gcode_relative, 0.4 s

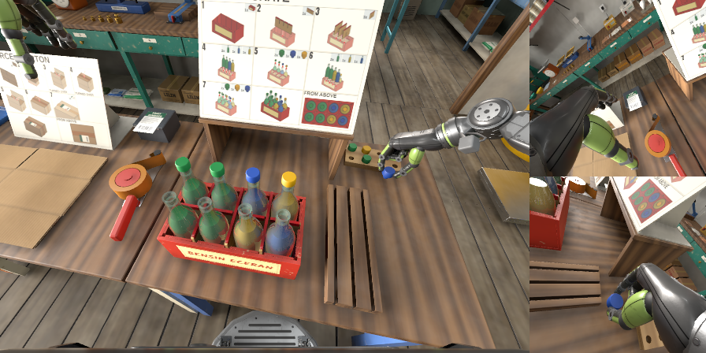R 490 -338 130, -16 13 -98, 64 77 -1, 12, tips 15 28 124, 15 66 125, 7 44 63, -10 41 56, -22 42 51. L 522 387 416, 0 0 -100, -100 -1 0, 96, tips 15 12 123, 21 -106 124, 4 -106 125, -13 -107 122, -28 -104 102. Base. Head 0 52. Camera 99 0 600, 62 0 -79, 0 -100 0

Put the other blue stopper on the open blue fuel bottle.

T1 G91 G1 X-70.7 Y41.8 Z41.9 A0.2 B0.0 C13.5 S0.0
T1 M100 (ring) 0.4 1.7 -0.8
T2 G91 G1 X0.0 Y-0.3 Z0.1
